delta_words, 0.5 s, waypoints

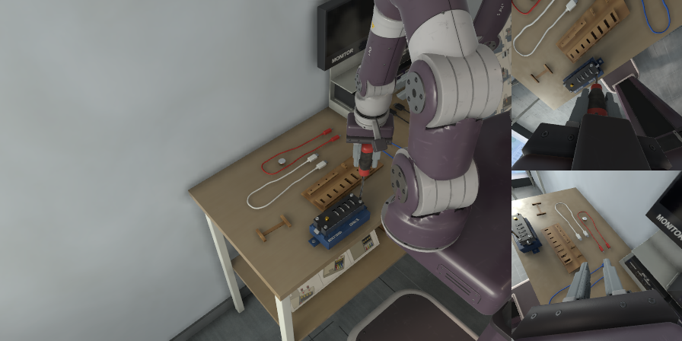R 318 722 935, -73 67 10, -14 -29 95, 26. L 179 719 682, 0 100 1, 98 0 -18, 30. Base. Camera 940, -8 73 68, 99 11 0

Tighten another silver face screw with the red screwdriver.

R right 0 tipaway 0 L away 2 ccw 68 tipright 1 close 30 B501500500
